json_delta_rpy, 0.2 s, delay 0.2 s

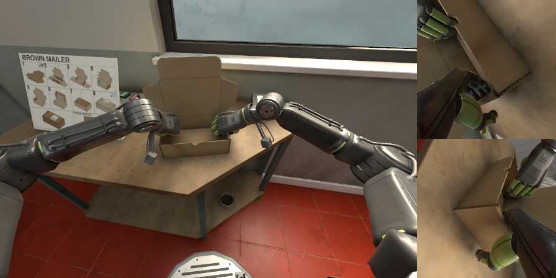R 545 -111 20, 53 1 -85, -3 100 0, 29, tips 15 23 124, 20 66 125, 3 67 125, -12 67 121, -28 69 110. L 542 127 49, 58 50 -64, -36 86 35, 37, tips 15 -23 124, 21 -75 125, 4 -76 125, -13 -75 122, -27 -75 109. Base. Head -5 44. Camera 104 -9 421, 72 -7 -69, -9 -100 0

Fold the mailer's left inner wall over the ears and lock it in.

{"right": {"position": {"x": -5.7, "y": -0.1, "z": 11.7}, "grip": 0.41, "index": {"index_x": 0.2, "index_y": -3.2, "index_z": 0.8}, "ring": {"ring_x": 0.0, "ring_y": 0.9, "ring_z": 1.0}}, "left": {"position": {"x": -4.6, "y": -0.2, "z": 15.4}, "rotation": {"roll": -4.2, "pitch": 3.8, "yaw": -3.3}, "grip": 0.52, "thumb": {"thumb_x": 0.0, "thumb_y": 1.6, "thumb_z": -0.1}, "index": {"index_x": 0.0, "index_y": -2.1, "index_z": -0.5}, "middle": {"middle_x": 0.0, "middle_y": -1.9, "middle_z": -0.4}, "ring": {"ring_x": 0.0, "ring_y": -1.6, "ring_z": 0.0}, "little": {"little_x": 0.0, "little_y": -1.9, "little_z": 0.0}}}
